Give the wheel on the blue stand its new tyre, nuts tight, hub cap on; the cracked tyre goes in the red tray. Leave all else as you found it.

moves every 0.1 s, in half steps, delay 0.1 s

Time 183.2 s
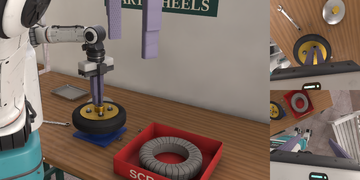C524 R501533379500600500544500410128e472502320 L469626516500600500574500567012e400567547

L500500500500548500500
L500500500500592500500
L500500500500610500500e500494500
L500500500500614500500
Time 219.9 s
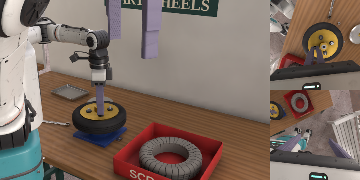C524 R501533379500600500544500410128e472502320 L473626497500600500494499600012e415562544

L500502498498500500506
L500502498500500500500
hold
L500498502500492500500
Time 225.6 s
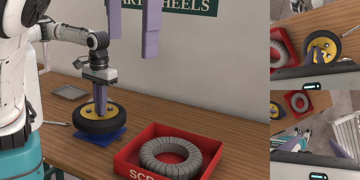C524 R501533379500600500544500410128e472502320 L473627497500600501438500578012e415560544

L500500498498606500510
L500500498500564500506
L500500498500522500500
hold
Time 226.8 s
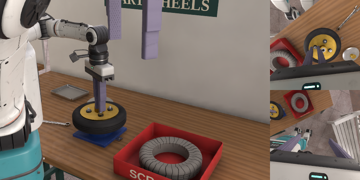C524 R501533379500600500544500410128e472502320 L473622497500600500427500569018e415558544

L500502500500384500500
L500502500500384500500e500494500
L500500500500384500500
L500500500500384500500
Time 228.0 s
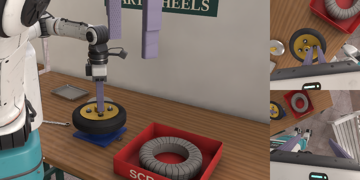C524 R501533379500600500544500410128e472502320 L473622497500600500534500406018e415556544

L500500500500384500500e498490500
L500500500500384500500
L500500500500384500500
L500500500498382500500
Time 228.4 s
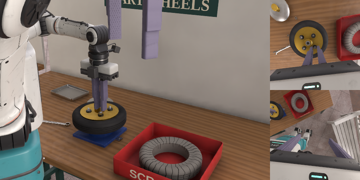C524 R501533379500600500544500410128e472502320 L473622497500600501595501468018e415554543

L500504500500384498500e498498500
L500518500500390500500
L500530498500404500482
L500524500500442500500
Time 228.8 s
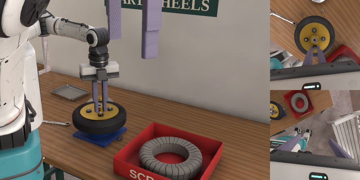C524 R501533379500600500544500410128e472502320 L473626497500600500588500548018e415556544

hold
hold
hold
hold
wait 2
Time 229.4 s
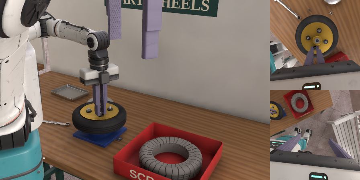C524 R501533379500600500544500410128e472502320 L473627497500600500584500555012e415556544

L500498500500548500500e500496500
L500498500500596500500
L500496500500612500500
L500496500500614500500e496498502
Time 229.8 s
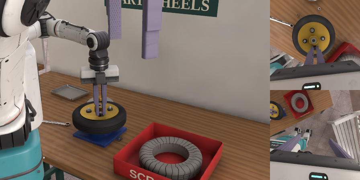C524 R501533379500600500544500410128e472502320 L473627497500600500600500500012e415557544

L500496500500614500500
L500496500500612500500
L502496500500612500500e500498500
L502496500500614500500
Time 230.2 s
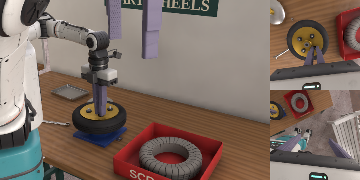C524 R501533379500600500544500410128e472502320 L473627497500600500565500424012e415557544

L502496500500614500500
L502498500500614500500
L502498500500614500500e500496500
L502498500500614500500
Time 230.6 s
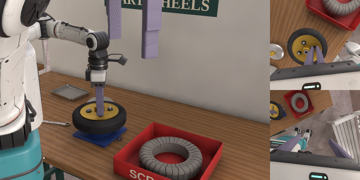C524 R501533379500600500544500410128e472502320 L473627497500600500483500401012e415557544

L502498498500614500500
L502498498500614500500
L502498498498614500500e500500500
L502498498498614500500
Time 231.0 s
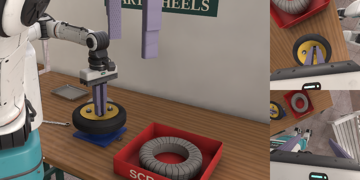C524 R501533379500600500544500410128e472502320 L473627497500600500413500450012e415558544

L502498498500614500500
L502498498500614500500e500496500
L500498496500614500500
L500498496500614500500
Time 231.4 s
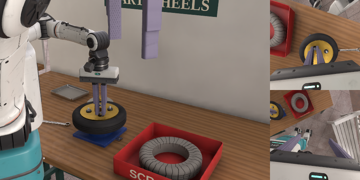C524 R501533379500600500544500410128e472502320 L473627497500600501406500534012e415558544

L500498496498614500500
L500498498498614500500e498498500
L500498498498614500500
L500498498500606500510
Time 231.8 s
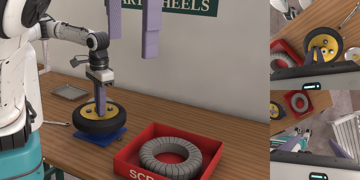C524 R501533379500600500544500410128e472502320 L473627497500600500466500594012e415558544

L500498498500566500506
hold
hold
hold
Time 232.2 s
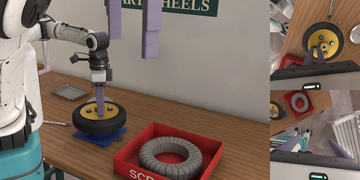C524 R501533379500600500544500410128e472502320 L474627497500600500494500600018e415559544

L498500500
L498498500500494500500
L500482500500458500500
L500468500500418500500e498478500
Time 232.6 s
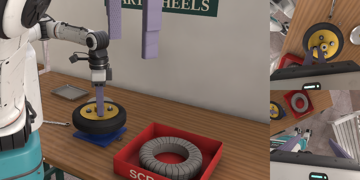C524 R501533379500600500544500410128e472502320 L473625497500600500480500598018e415558544

L500476500500396500500
L500492500500388500500
L500500500500384500500
L500500500500382500500e500494500
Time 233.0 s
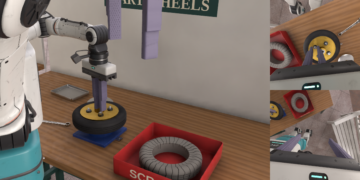C524 R501533379500600500544500410128e472502320 L473622497500600500414500551018e415556544

L500500500500384500500
L500500500500384500500
L500500500500384500500e498492500
L500500500500384500500
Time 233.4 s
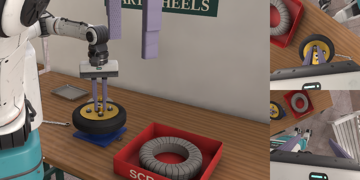C524 R501533379500600500544500410128e472502320 L473622497500600500406500465018e415554544

L500500500500384500500
L500500500500384500500
L500500500500382500500e500496500
L500500500500382500500
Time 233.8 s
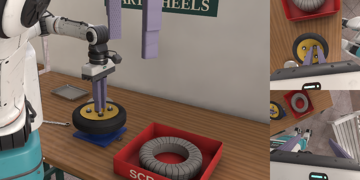C524 R501533379500600500544500410128e472502320 L473622497500600500469500405018e415554543

L500498500500384500500e498492500
L500500500500384500500
L500500500500384500500
L500500500500384500500e498492500
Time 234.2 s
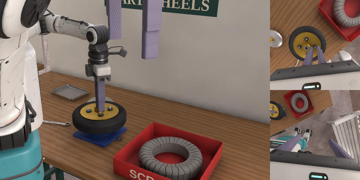C524 R501533379500600500544500410128e472502320 L473622497500600500554500416018e415553543

L500500500500384498500
L500500500500384498500
L500500500500384500500
L500504500500384500500e500494500
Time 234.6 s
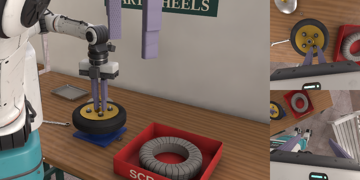C524 R501533379500600500544500410128e472502320 L473622497500600500599500490018e415552543

L500520500500390500500
L500532500500404500482
L500524500498442500500
L500508500500480498500
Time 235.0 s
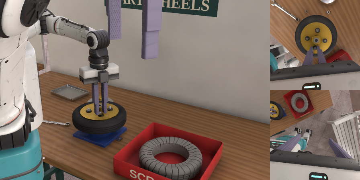C524 R501533379500600500544500410128e472502320 L473627497499600500584501554018e415553543

hold
hold
hold
L500498500500508502500
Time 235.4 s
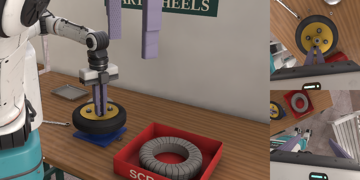C524 R501533379500600500544500410128e472502320 L473627497500600500583499555012e415553543

L500498500500546502500e500492500
L500500500500588500500
L500500500500606500500
L500500500500608500500
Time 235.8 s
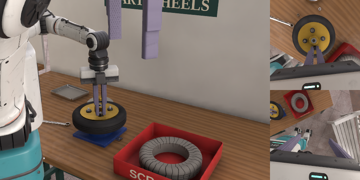C524 R501533379500600500544500410128e472502320 L473627497500600500600500502012e415553543

L500500500500610500500e500500500
L500500500500610500500
L500500500500608500500
L502500500500608500500
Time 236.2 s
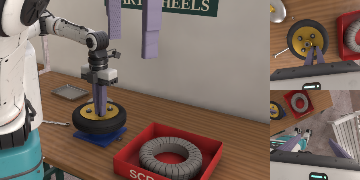C524 R501533379500600500544500410128e472502320 L473627497500600500569500427012e415554544

L502500500500610502500e502498500
L502500500500610500500
L502500500500608500500
L502500500500608500500
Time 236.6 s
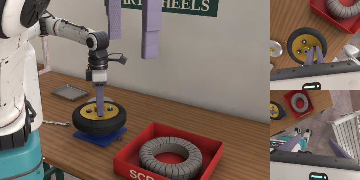C524 R501533379500600500544500410128e472502320 L473627497500600500492500400012e415555544

L502500498500610500500e502498500
L502500498500610500500
L502500498500610500500
L502500498500610500500
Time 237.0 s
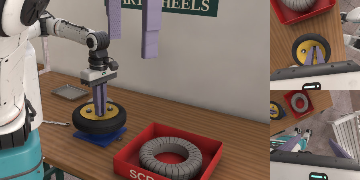C524 R501533379500600500544500410128e472502320 L473627497500600500421500439012e415555544

L502500498500610500500e500496500
L502500498498608500500
L500500498498608500500
L500500498500610500500
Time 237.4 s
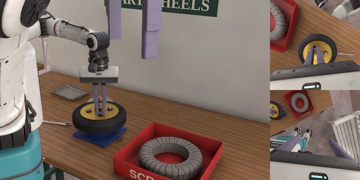C524 R501533379500600500544500410128e472502320 L473627497500600500402500518012e415556544

L500500498500610500500e500498500
L500500498500606500500
L500500498498590500500
L500500498498570500500
